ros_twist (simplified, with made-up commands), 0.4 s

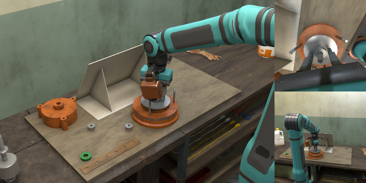R 499 1 90, 1 0 -100, -87 -50 -1, 49. Camera -311 791 841, 64 -55 -54, -65 -76 0

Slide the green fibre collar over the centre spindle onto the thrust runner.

twist: {linear: {x: -0.016, y: 0.029, z: 0.115}, angular: {x: 0.00, y: 0.00, z: 0.00}}
gripper: {position: 0.049}
